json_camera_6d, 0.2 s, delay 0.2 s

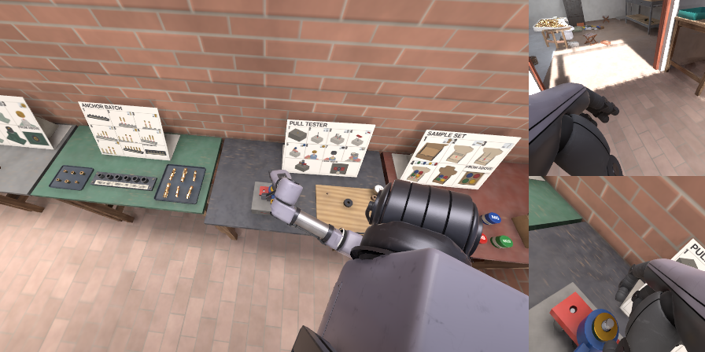R 47 49 842, -1 47 89, -15 -88 46, 30, tips 15 16 109, 24 78 110, 5 44 71, -11 40 64, -27 38 57. L -229 620 546, -49 25 83, 18 -91 38, 96, tips 15 12 123, 26 -105 124, 5 -106 125, -16 -106 122, -40 -102 103. Base. Head -59 63. Camera 1748, 0 -45 -89
{"right": {"position": [0.047, 0.049, 0.842], "rotation": [-0.988, 0.132, -0.082, -0.155, -0.875, 0.458], "gripper": 0.030, "thumb": [0.015, 0.016, 0.109], "index": [0.024, 0.078, 0.110], "middle": [0.005, 0.044, 0.071], "ring": [-0.011, 0.040, 0.064], "little": [-0.027, 0.038, 0.057]}, "left": {"position": [-0.229, 0.620, 0.546], "rotation": [-0.851, -0.338, -0.402, 0.182, -0.908, 0.378], "gripper": 0.096, "thumb": [0.015, 0.012, 0.123], "index": [0.026, -0.105, 0.124], "middle": [0.005, -0.106, 0.125], "ring": [-0.016, -0.106, 0.122], "little": [-0.040, -0.102, 0.103]}, "base": [0.000, 0.000, 0.000], "head": [-1.032, 1.102]}

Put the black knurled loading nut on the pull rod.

{"right": {"position": [0.047, 0.036, 0.818], "rotation": [-0.988, 0.133, -0.080, -0.155, -0.875, 0.459], "gripper": 0.029, "thumb": [0.015, 0.016, 0.109], "index": [0.024, 0.076, 0.109], "middle": [0.005, 0.044, 0.073], "ring": [-0.012, 0.040, 0.065], "little": [-0.027, 0.037, 0.059]}, "left": {"position": [-0.229, 0.620, 0.546], "rotation": [-0.851, -0.338, -0.402, 0.182, -0.908, 0.378], "gripper": 0.096, "thumb": [0.015, 0.012, 0.123], "index": [0.026, -0.105, 0.124], "middle": [0.005, -0.106, 0.125], "ring": [-0.016, -0.106, 0.122], "little": [-0.040, -0.102, 0.103]}, "base": [0.000, 0.000, 0.000], "head": [-1.030, 1.102]}
